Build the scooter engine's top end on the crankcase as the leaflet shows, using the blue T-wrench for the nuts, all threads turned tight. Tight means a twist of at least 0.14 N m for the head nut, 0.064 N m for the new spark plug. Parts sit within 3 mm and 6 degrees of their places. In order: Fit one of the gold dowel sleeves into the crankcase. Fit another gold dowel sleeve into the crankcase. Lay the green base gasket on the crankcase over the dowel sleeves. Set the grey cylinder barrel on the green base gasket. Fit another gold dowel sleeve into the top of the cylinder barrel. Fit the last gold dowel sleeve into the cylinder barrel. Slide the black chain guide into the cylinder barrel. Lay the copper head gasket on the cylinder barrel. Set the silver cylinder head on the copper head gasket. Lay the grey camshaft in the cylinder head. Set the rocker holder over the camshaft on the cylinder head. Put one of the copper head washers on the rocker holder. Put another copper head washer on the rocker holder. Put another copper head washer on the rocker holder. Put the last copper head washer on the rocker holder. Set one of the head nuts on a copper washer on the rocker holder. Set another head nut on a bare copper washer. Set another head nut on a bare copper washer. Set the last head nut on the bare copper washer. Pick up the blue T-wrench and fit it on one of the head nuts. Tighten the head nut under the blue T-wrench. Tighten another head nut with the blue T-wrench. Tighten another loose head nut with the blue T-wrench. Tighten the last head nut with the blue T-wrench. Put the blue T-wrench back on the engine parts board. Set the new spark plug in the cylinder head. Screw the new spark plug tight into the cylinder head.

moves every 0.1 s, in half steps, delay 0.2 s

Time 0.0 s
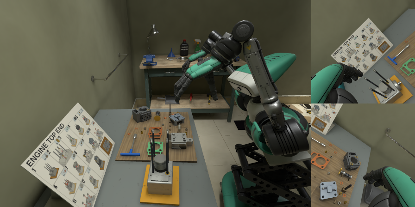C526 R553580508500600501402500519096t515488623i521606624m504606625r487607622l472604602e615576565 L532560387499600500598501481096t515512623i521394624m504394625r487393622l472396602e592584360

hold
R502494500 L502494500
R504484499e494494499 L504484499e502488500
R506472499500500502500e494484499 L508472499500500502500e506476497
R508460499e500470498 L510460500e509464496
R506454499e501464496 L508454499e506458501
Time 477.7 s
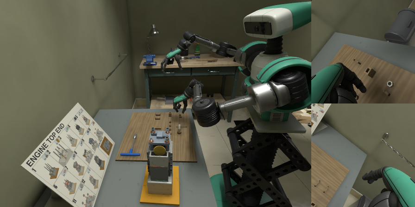C526 R524581538500600500400500504096t515487623i523604625m506606625r490540566l478539559e619559578 L536642514501600499587499451013t515473624i515434626m506457574r490460566l479461559e550590417

L508512523
L503504506
hold
hold
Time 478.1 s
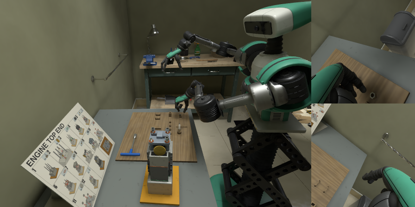C526 R524581538500600499400500504096t515487623i523604625m506606625r490540566l478539559e619559578 L539645521501600500587499450013t515473624i515434626m506457574r490460566l479461559e552591423

L493510505
L488522510500498500500
L489526508
L495526505
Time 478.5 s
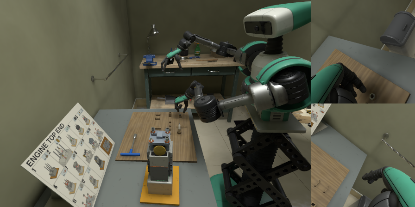C526 R524581538500600499400500504096t515487623i523604625m506606625r490540566l478539559e619559578 L537648522501600500587499451013t515473624i515434626m506457574r490460566l479461559e553592424

L500522500
L502516500
L500508500
L500504500
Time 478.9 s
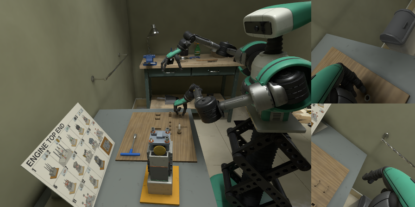C526 R524581538500600499400500504096t515487623i523604625m506606625r490540566l478539559e619559578 L537653523501600500587499451013t515473624i515434626m506457574r490460566l479461559e554594425

hold
hold
Lt500497500i500503500
Lt500495500i501505500
Li501506500
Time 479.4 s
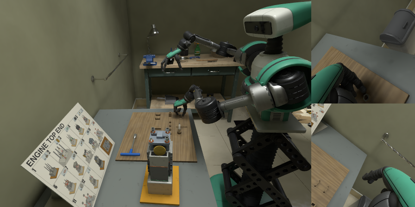C526 R524581538500600499400500504096t515487623i523604625m506606625r490540566l478539559e619559578 L537653523501600500587499451012t515472624i515434626m506457574r490460566l479461559e555594425

Lt500496500i501506500
Lt500496500i500506500
Lt500496500i500506500
Lt500499500i500503499
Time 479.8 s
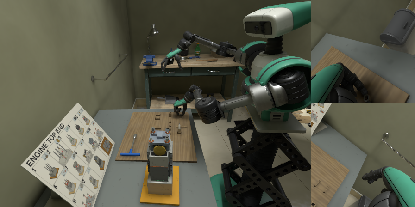C526 R524581538500600499400500504096t515487623i523604625m506606625r490540566l478539559e619559578 L537653523501600500587499451003t515467624i516441626m506457574r490460566l479461559e555594425

Lt500495498i501506497m500500499r500500499l500500499
Lt500493498i501507497m500500497r500500497l500500497
Lt501492498i501507498l501500497
Lt501492498m500500497r500500497
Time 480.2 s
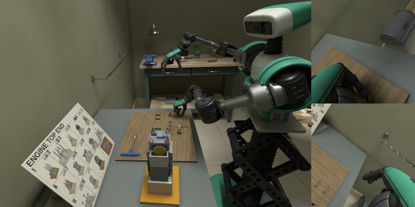C526 R524581538500600499400500504096t515487623i523604625m506606625r490540566l478539559e619559578 L537653523501600500587499451002t515467624i516443625m506457573r490460565l479461559e555594425

Lm500500497r500500497l501499498
Lm500500497l500500498
Lm500500497r500500497l500500498
L500498500m500500497l500500498
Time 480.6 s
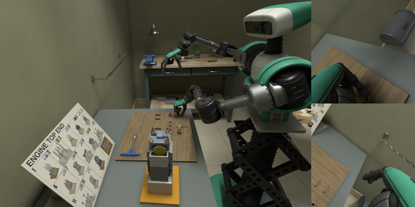C526 R524581538500600499400500504096t515487623i523604625m506606625r490540566l478539559e619559578 L537653523501600500587499451002t515466624i516443626m506456569r490460561l479460555e555594425

L500492500
L500482500m500499497r500499498l500499499
L500470500
L500462500
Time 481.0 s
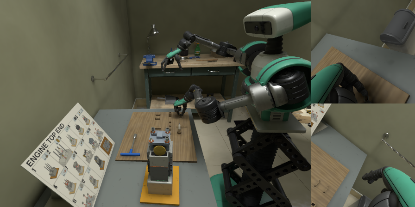C526 R524581538500600499400500504096t515487623i523604625m506606625r490540566l478539559e619559578 L537651523501600500587499451002t515466624i516443626m507456566r490460559l479460553e554594424

L500462500r499498499l500499499e489482498
L500468500e490482500
L500480500
L500492500500500500500
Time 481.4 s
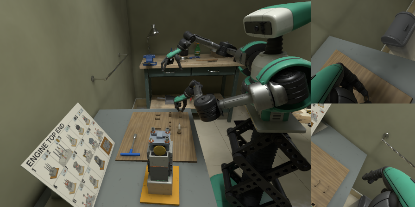C526 R524582538500600499400500504096t515487623i523604625m506606625r490540566l478539559e619560578 L537644523500600500587500451003t515466624i516443626m507455564r490458557l478458552e552591424

hold
hold
L500480500
L500456500
L500428500e485468499
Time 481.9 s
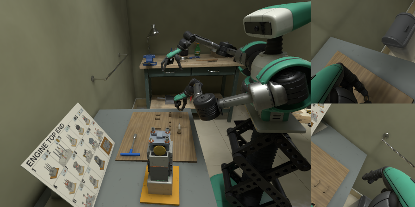C526 R524581538500600499400500504096t515487623i523604625m506606625r490540566l478539559e619560578 L537643523500600500587500451003t515466624i516443626m507455564r490457557l478458552e552590424

L500408498e478440500
L498396498e476418503
L498392500e478402504
L500390500e484402503
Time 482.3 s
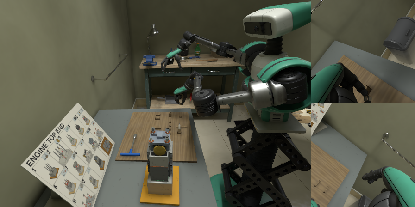C526 R524581538500600499400500504096t515487623i523604625m506606625r490540566l478539559e619559578 L536626523500600500587500451003t515466624i516443626m507455564r490457557l478458552e548578424

L500390500e492414501
L500390498e498432500
L496394491e500450498
L489412463500498500500e493462473
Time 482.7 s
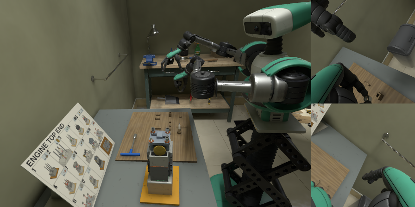C526 R524581538500600499400500504096t515487623i523604625m506606625r490540566l478539559e619560578 L536603522500600500587500451003t515466624i516443626m507455564r490457557l478458552e546560425

L479434435
L471462412
L466488398500498498500
L466502397
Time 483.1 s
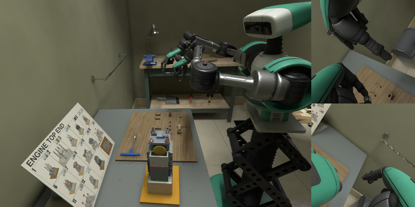C526 R524581538500600499400500504096t515487623i523604625m506606625r490540566l478539559e619560578 L533585513500600500588501452003t515466624i516443626m507455564r490457557l478458552e543554414

L466504397e495510399
L468502396498498498500e503506398
L468502394e511510396
L468502394e518512401
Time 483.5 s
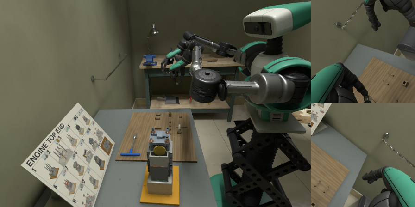C526 R524581538500600499400500504096t515487623i523604625m506606625r490540566l478539559e619560578 L526585490500600501588500453003t515466624i516443626m507455564r490457557l478458552e542557392

L468502396500498498500e525512406
L466502397e533510406
L466502397498498498500
L468500396
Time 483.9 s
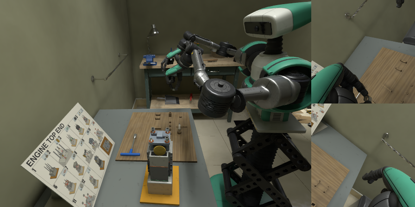C526 R524581538500600499400500504096t515487623i523604625m506606625r490540566l478539559e619559578 L519585468501600501589500454003t515466624i516443626m507455564r490457557l478458552e547559370

L468500398500498498500
L468500398
L468502396
L468500396500498500500
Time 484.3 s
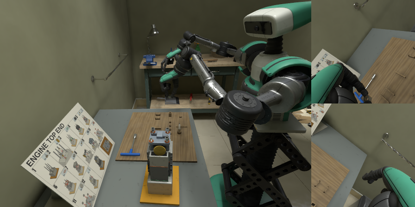C526 R524581538500600499400500504096t515487623i523604625m506606625r490540566l478539559e619559578 L512585445501600500589499455003t515466624i516443626m507455564r490457557l478458552e558561353

L466498398
L466500398498498498500
L468500396498498498500
L468500396
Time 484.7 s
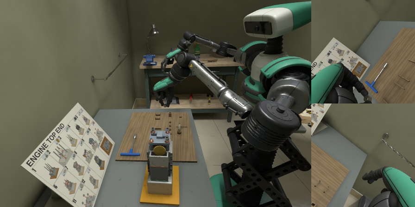C526 R524581538500600499400500504096t515487623i523604625m506606625r490540566l478539559e619559578 L506585426501600500590499456003t515466624i516443626m507455564r490457557l478458552e568562343

L468500396500498500500
L466500397
L466500398500498500500
L469500402
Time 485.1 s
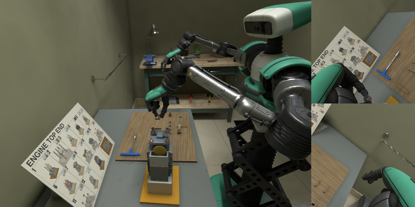C526 R524581538500600499400500504096t515487623i523604625m506606625r490540566l478539559e619559578 L498586400502600500590498457003t515466624i516443626m507455564r490457557l478458552e580561334

L473504410500498500500
L480518439
L490530471
L499524492
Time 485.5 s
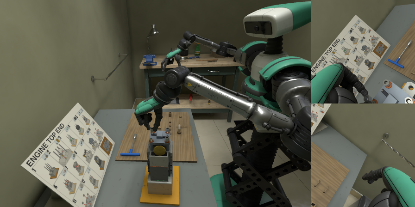C526 R524581538500600499400500504096t515487623i523604625m506606625r490540566l478539559e619559578 L492586382502600500591498458003t515466624i516443626m507455564r490457557l478458552e584560332

hold
hold
hold
L504502509500498500500
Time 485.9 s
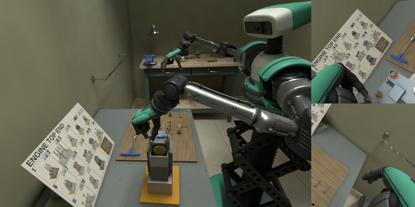C526 R524581538500600499400500504096t515487623i523604625m506606625r490540566l478539559e619559578 L491590378502600500591498458003t515466624i516443626m507455564r490457557l478458552e586561332

L506504519
L507506525498498500500
L506504523
L505502513
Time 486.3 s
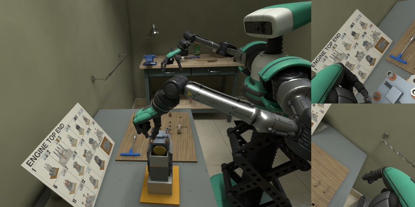C526 R524581538500600499400500504096t515487623i523604625m506606625r490540566l478539559e619559578 L492591380502600500591498459003t515466624i516443626m507455564r490457557l478458552e586561332

L503500504
hold
hold
hold
